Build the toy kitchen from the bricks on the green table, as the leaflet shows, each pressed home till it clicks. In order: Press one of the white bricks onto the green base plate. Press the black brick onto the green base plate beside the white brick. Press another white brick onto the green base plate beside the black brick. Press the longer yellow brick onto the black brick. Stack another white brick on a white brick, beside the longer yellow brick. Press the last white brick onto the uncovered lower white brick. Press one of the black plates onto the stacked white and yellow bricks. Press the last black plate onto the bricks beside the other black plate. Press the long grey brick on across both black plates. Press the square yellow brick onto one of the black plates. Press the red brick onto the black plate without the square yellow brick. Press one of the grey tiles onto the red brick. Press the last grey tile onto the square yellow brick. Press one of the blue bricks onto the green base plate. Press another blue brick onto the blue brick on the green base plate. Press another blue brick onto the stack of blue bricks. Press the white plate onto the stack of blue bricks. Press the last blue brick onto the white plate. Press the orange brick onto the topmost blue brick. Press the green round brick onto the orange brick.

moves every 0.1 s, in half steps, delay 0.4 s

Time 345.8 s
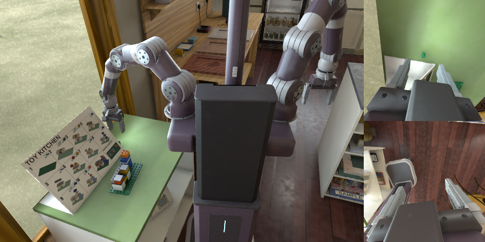C536 R641660492500600500599500488094e612544471 L398709520500600500593500464085e433595497

hold
hold
L507512508499500502500
L511530516
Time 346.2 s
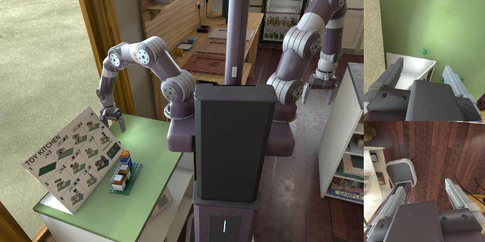C536 R641660492501600500599499488094e612544471 L397708520500600500593500464094e433595496

L507554510
L500572500500500500460
L494566488500500500460
L492544484500500500460
L494520488502500501476
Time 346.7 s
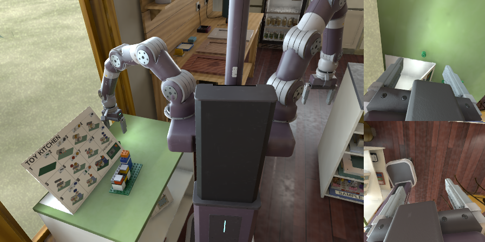C536 R641660492501600500599500488094e612544471 L398711521500600500593500464094e433598498

hold
hold
hold
hold
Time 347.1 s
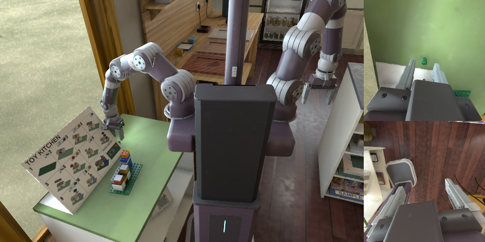C536 R641660492501600500599499488094e612544471 L397725520501600499593499464030e430610498

L501498498
hold
hold
L508478503
